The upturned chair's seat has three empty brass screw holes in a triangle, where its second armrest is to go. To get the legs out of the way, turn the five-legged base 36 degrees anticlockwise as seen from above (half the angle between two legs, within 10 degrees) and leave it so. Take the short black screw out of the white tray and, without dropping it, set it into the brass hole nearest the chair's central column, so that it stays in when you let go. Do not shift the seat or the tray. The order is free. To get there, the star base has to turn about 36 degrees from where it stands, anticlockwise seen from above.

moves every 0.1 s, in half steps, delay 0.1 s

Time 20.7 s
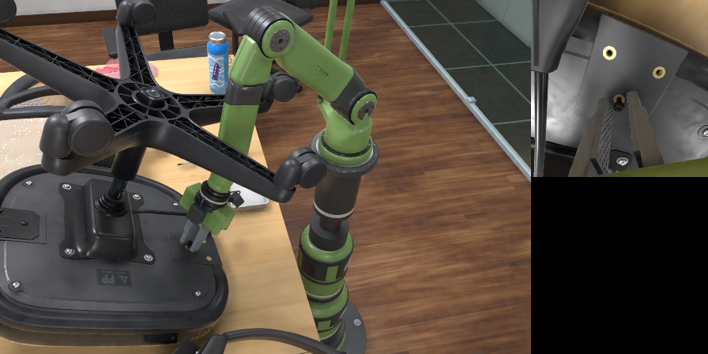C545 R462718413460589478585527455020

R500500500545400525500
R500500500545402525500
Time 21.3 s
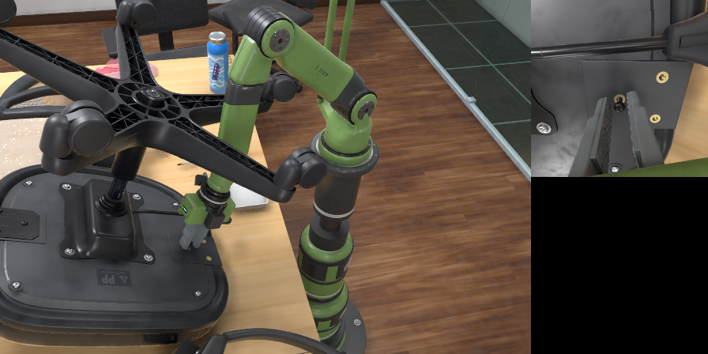C545 R462718413460589478562544565020

R500500500545402525500
R500500500543406524480
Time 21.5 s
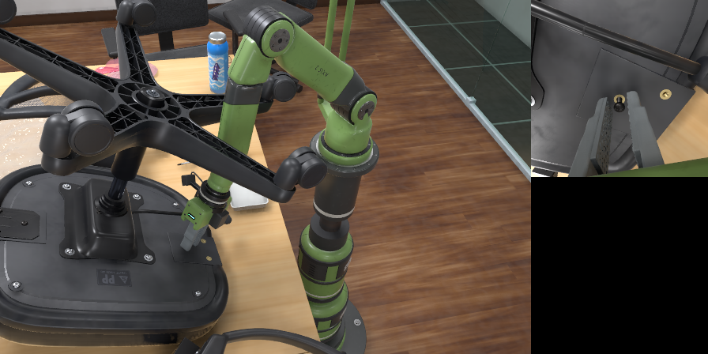C545 R462718413460589478531536588020

R500500500536420520500
R500500500525444512500
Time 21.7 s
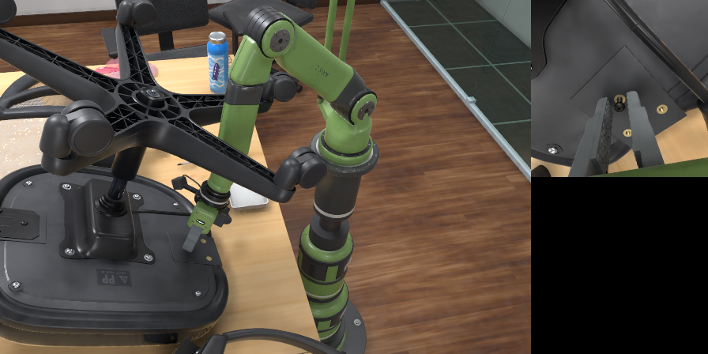C545 R462718413460589478506527596019

R500500500506488502500
R500500500485530493500
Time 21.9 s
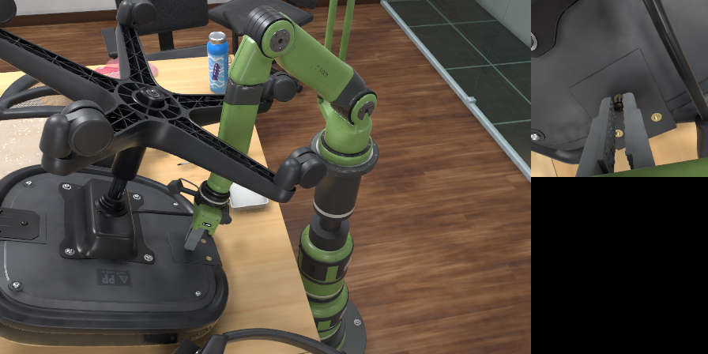C545 R463718413461589478492520598011

R500500500471566485500
R500500500462586480500
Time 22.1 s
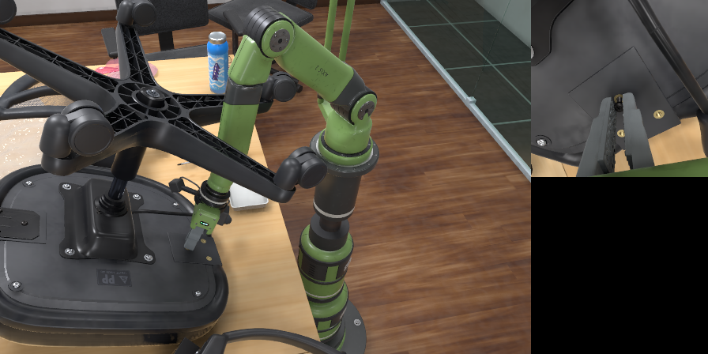C545 R463718413460589478515530594010

R500500500457594476500
R500500500457596476500
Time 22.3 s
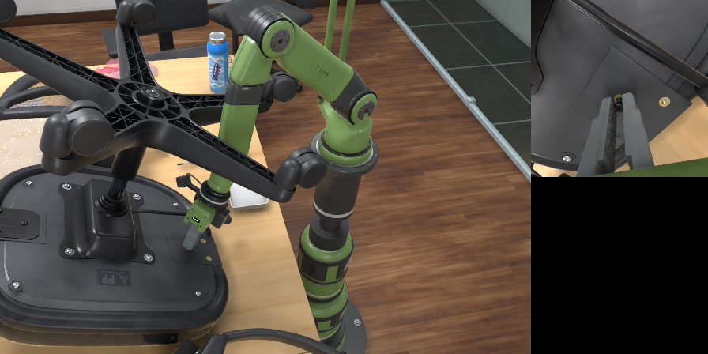C545 R463718413460589478547540579010

R500500500457600476500
R500500500457600476500
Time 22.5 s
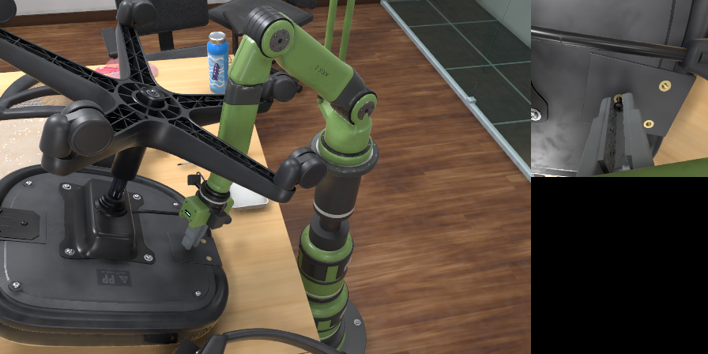C545 R462718413460589478574545550010

R500500500455598475500
R500500500455598475500
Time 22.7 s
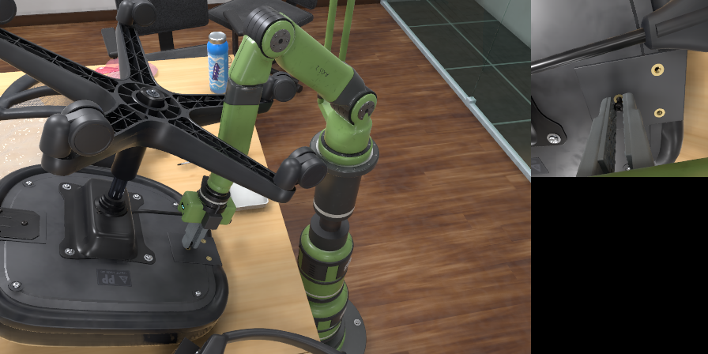C545 R462718413461589478590543513010

R500500500457596476500
R500500500457598476500
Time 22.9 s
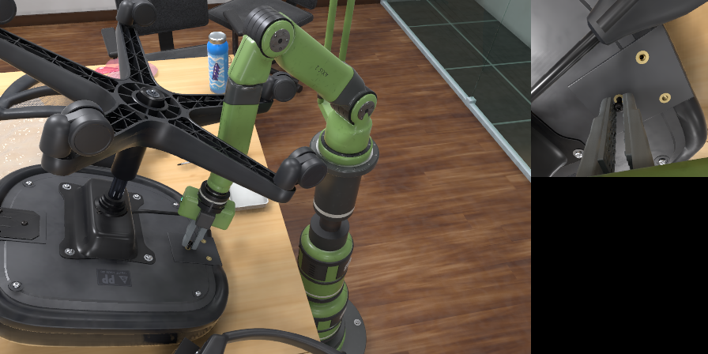C545 R462718413461589478592537484010

R500500500457598476500
R500500500455598475500
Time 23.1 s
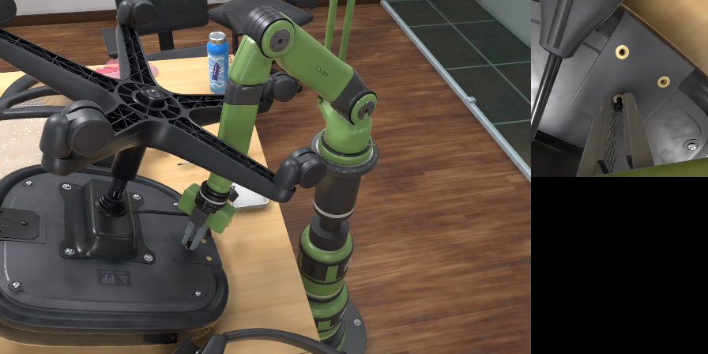C545 R462718413461589478578520441010

R500500500455598475500
R500500500457598476500
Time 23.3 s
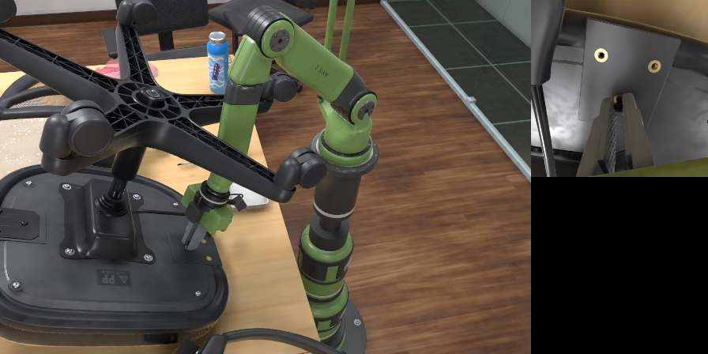C545 R462718413461589478553502415010

R500500500457598476500
R500500500457598476500
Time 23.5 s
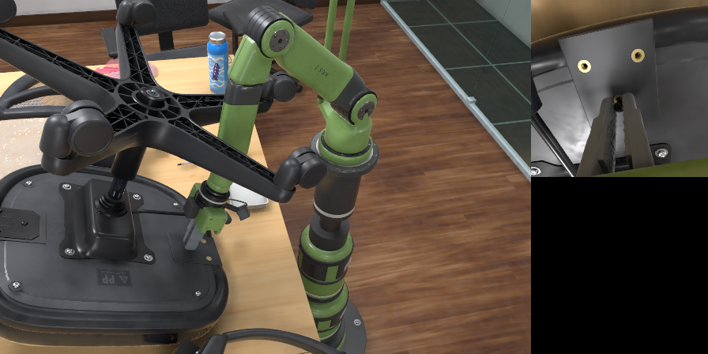C545 R462718413461589478520485403010

R500500500457598476500
R500500500457598476500
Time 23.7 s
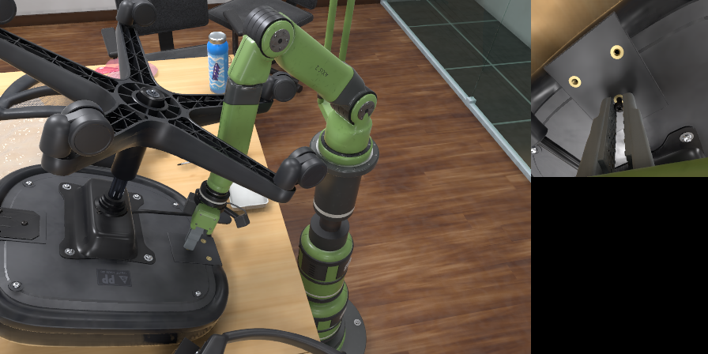C545 R462718413461589478493473404010

R500500500455598475500
R500500500455598477500
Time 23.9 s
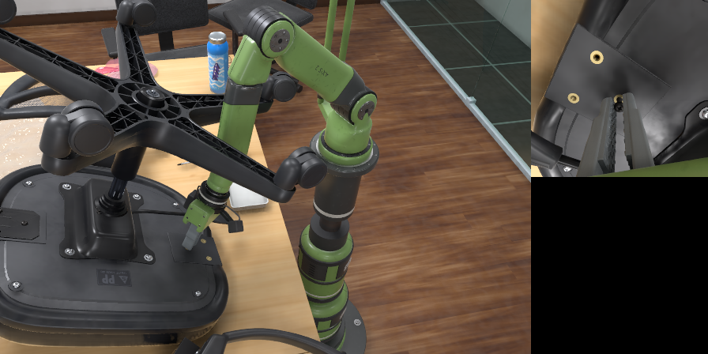C545 R462718413461589478450459424010

R500500500457598478500
R500500500457598476500
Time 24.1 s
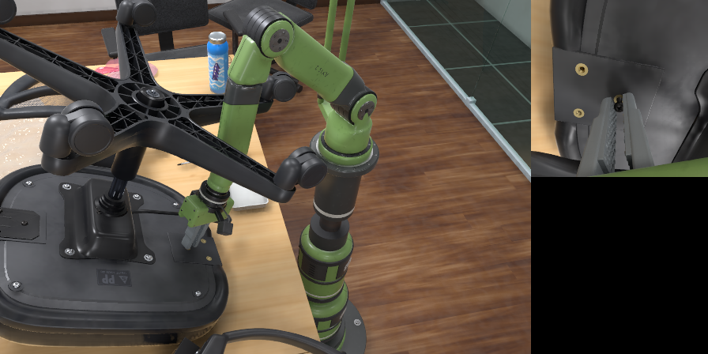C545 R462718413460589478424454453010

R500500500455598475500
R500500500455598475500
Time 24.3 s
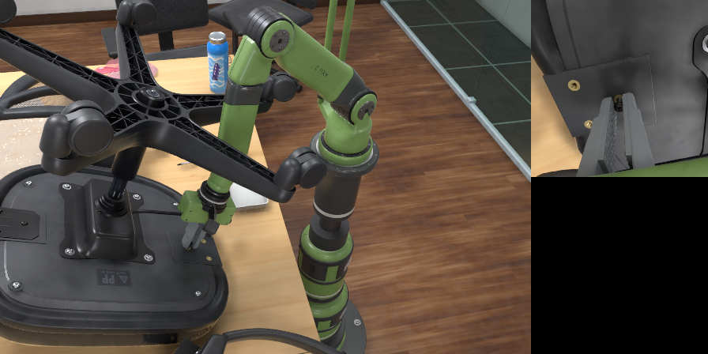C545 R462718413460589478410457489010

R500500500457600476500
R500500500459596476500
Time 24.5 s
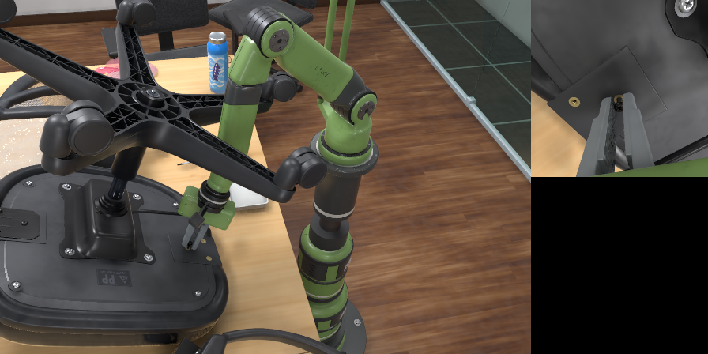C545 R462718413460589478410467529010

R498500499462586480500
R498500499468570483500
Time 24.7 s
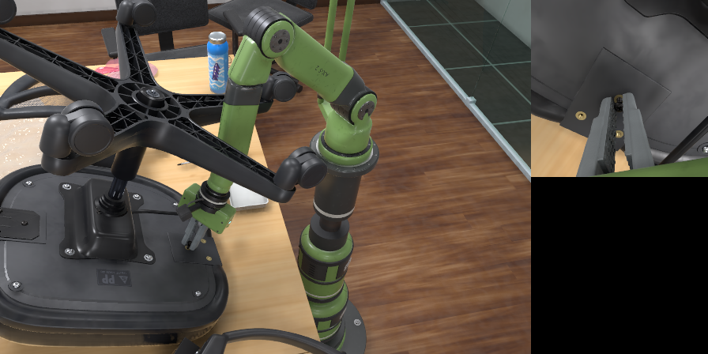C545 R462718413460589478419477553010

R498500499480542489500
hold
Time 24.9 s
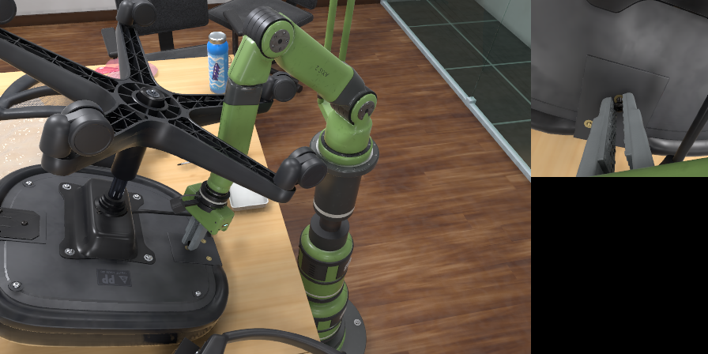C545 R462718413461589478433489573010

hold
hold
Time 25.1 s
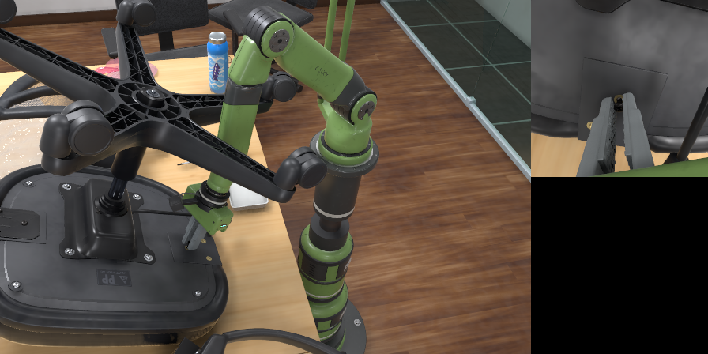C545 R462718413461589478434489574010

R498500499500500500515
hold
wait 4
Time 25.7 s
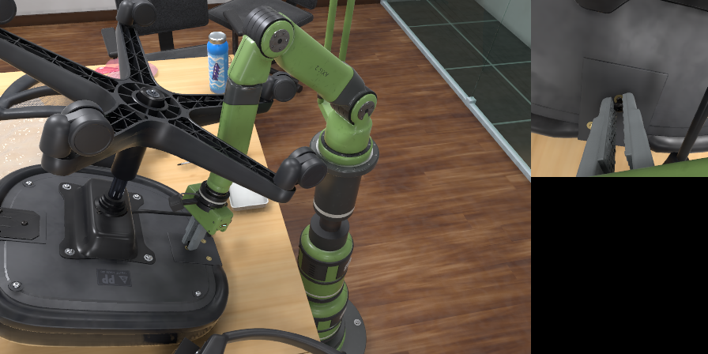C545 R462718413461589478434489574013

R500500500
hold
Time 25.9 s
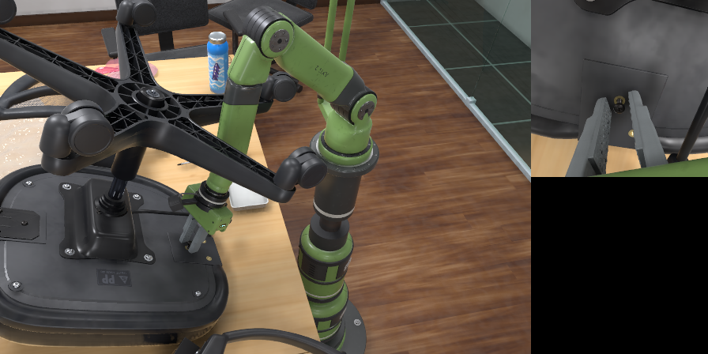C545 R462718413461589478434489574025

R504494501
R508482502499500502500
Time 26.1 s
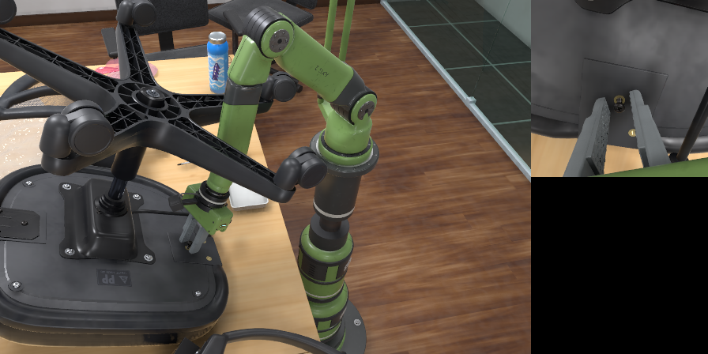C545 R462718413461589478434489574025

R518464508499498504500
R531446514500492506500
